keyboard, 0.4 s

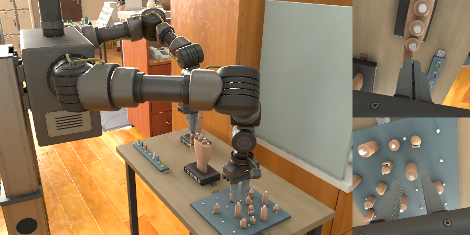R 196 660 918, 0 100 0, -86 0 -52, 30. L 60 561 1233, 0 100 0, -86 0 -52, 1. Base. Camera 749, 0 39 92, 100 1 0

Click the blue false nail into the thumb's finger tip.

L> f8 x1
